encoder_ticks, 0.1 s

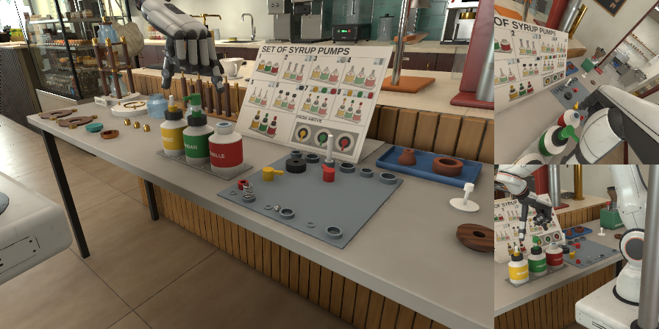R joints -15 12 106 -63 84 87, 580 3 199, -1 0 -100, 17 -99 -1, 97, tips 22 -15 175, 22 143 178, 8 63 109, -14 57 94, -31 55 85. Torso joints 478. Base. Camera 19 -576 338, 73 55 -41, 59 -81 -4
1877,2189,3250,1329,3008,3035,97,22,-15,175,22,143,178,8,63,109,-14,57,94,-31,55,85,478,0,0,2048

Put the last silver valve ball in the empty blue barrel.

1878,2188,3252,1329,3006,3034,97,22,-14,176,22,145,177,9,62,106,-14,57,93,-30,55,85,478,0,0,2048
